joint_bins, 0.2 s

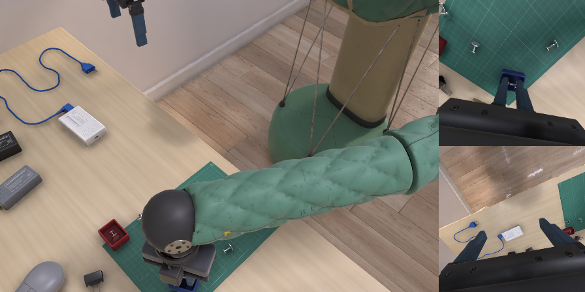R joints 97 24 -86 88 96 -97 64, 836 6 257, 0 0 -100, 0 100 0, 110. L joints 82 42 -85 62 85 -87 58, 984 443 34, -1 0 -100, -61 79 0, 17. Torso joints 552. Camera 1084 702 744, -35 -52 -78, -82 57 0

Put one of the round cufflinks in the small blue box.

128 128 128 128 128 128 128 255 126 127 128 127 127 130 127 23 128
